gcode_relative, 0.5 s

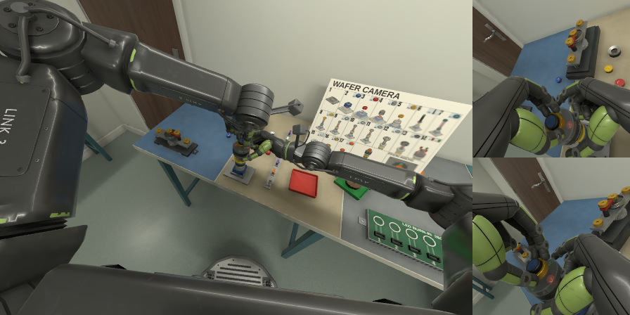R 466 20 150, -17 90 -39, 98 18 -1, 52, tips 15 1 125, 15 92 126, 6 43 73, -10 40 66, -21 39 60. L 464 20 187, 2 1 -100, -95 -31 -2, 24, tips 15 -27 124, 24 -64 125, 5 -67 125, -10 -43 56, -22 -41 51. Base. Head 6 50. Camera 100 6 544, 63 6 -77, 10 -99 0

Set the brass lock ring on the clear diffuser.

T1 G91 G1 X-0.4 Y0.8 Z0.0 A0.0 B0.0 C0.0 S51.9
T1 M100 (middle) 0.0 -0.3 1.0
T2 G91 G1 X-4.5 Y1.6 Z0.2 A-0.1 B0.2 C-51.5 S8.9
